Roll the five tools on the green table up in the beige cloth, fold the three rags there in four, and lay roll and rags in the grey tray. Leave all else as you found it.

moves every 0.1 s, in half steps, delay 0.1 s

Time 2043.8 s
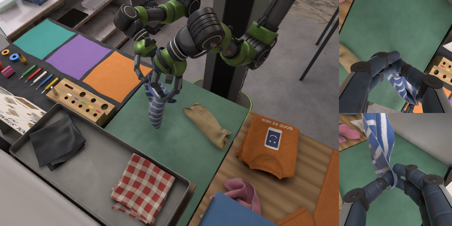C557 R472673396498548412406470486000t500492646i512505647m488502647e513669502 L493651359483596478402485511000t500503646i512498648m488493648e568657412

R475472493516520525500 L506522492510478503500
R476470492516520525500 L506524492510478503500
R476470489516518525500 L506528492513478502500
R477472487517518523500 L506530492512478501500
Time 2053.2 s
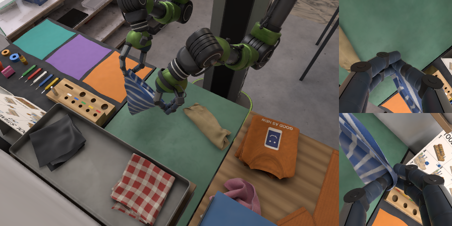C557 R458662395460559430418443498000t500492647i512505648m488502648e505669493 L494662356484598489404482480000t500503646i512499647m488494647e572659414

R497498508
R497498508m500495498
R497500508
R495500506i500495498
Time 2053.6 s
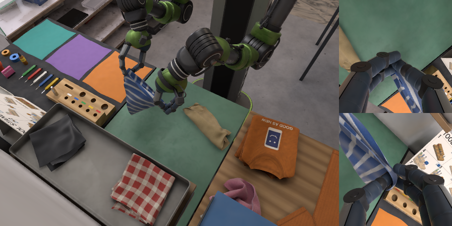C557 R458662396460559430418443498000t500491647i512505647m488502648e505669493 L494662356484598489404482480000t500503646i512499647m488494647e572659414

R495500506
hold
R499498504 Lt500485492i500511494m500512494
Lt500483491i500512494m500513494
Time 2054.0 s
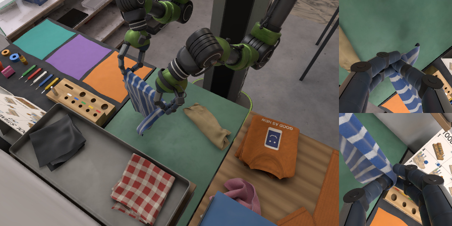C557 R457662396460559430418443498000t500491647i512505647m488502648e505669493 L494662356485598489404483480000t500503646i512499647m488494647e572659414

hold
hold
hold
hold
